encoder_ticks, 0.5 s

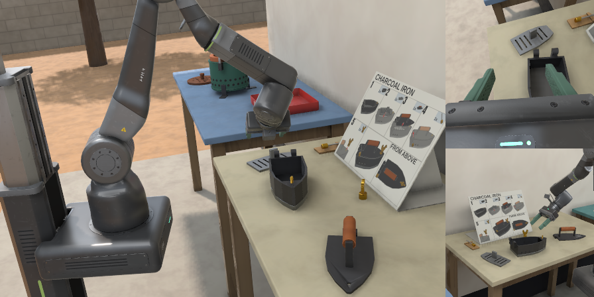R joints -7 32 96 59 67 63, 449 192 989, -8 79 -61, 100 6 -6, 80. Torso joints 459. Camera 418 -1144 1469, -6 93 -36, 99 3 -10
1970,2414,3139,2725,2816,2759,80,459

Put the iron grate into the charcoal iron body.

1756,2530,2949,2578,2775,2868,80,459
